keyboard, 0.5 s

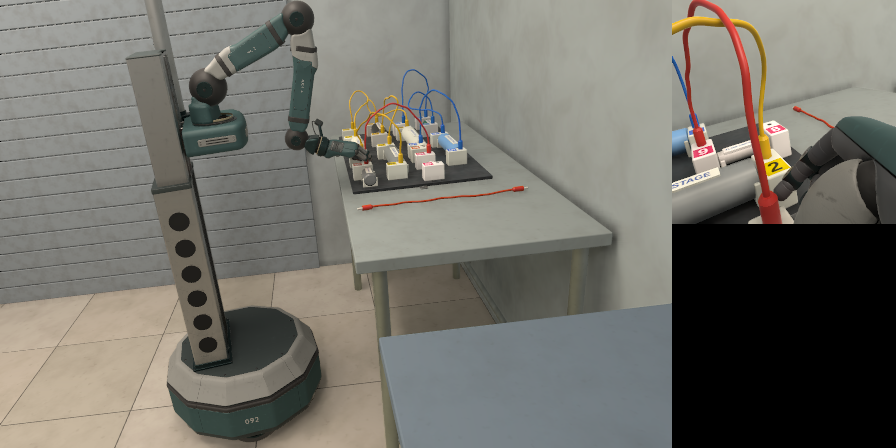R 46 488 1690, 60 61 52, 73 -14 -67, 14, tips 16 26 124, 15 67 125, 6 43 74. Base. Camera 1371, -4 39 92, 100 10 0

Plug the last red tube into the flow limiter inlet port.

> a19 r27 s41 k15 q4 j13 x8 thumb 1 7 -1 index 2 -8 -1
